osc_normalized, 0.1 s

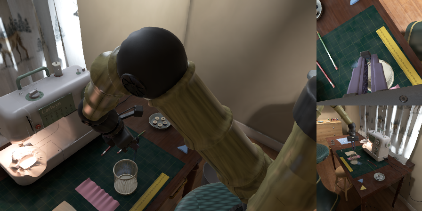R 369 263 204, 22 -46 -86, -90 -43 0, 7. Camera -165 296 812, 76 -14 -64, -12 -99 7

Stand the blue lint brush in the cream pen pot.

[-0.007, 0.007, 0.003, -0.007, 0.001, 0.002, 0.88]
